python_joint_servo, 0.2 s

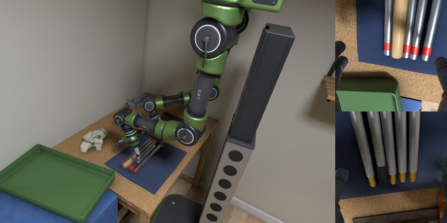R joints -28 -1 77 20 -104 36, 346 -46 62, 10 -1 -100, 99 -14 10, 125, tips 0 -72 145, 12 71 146, -12 70 147. L joints -7 -5 88 2 -111 -5, 397 165 101, 19 -12 -97, -96 18 -21, 125, tips 0 72 145, 12 -70 147, -12 -70 147. Torso joints 845. Base. Camera -34 956 939, 25 -81 -52, -92 -37 13
right.servo_j([-0.491, -0.015, 1.341, 0.350, -1.814, 0.626])
right.gripper.move(0.125)
right.move_thumb(0.000, -0.072, 0.145)
right.move_index(0.012, 0.071, 0.146)
right.move_middle(-0.012, 0.070, 0.147)
left.servo_j([-0.123, -0.082, 1.538, 0.038, -1.944, -0.090])
left.gripper.move(0.125)
left.move_thumb(0.000, 0.072, 0.145)
left.move_index(0.012, -0.070, 0.147)
left.move_middle(-0.012, -0.070, 0.147)
torso.move(0.845)
base.move(0.000, 0.000, 0.000)

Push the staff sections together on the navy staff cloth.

right.servo_j([-0.459, 0.003, 1.292, 0.346, -1.821, 0.590])
right.move_thumb(0.000, -0.071, 0.145)
right.move_middle(-0.012, 0.071, 0.146)
left.servo_j([-0.222, -0.048, 1.421, 0.052, -1.946, 0.082])
left.move_thumb(0.000, 0.072, 0.146)
left.move_index(0.012, -0.071, 0.147)
left.move_middle(-0.012, -0.071, 0.147)
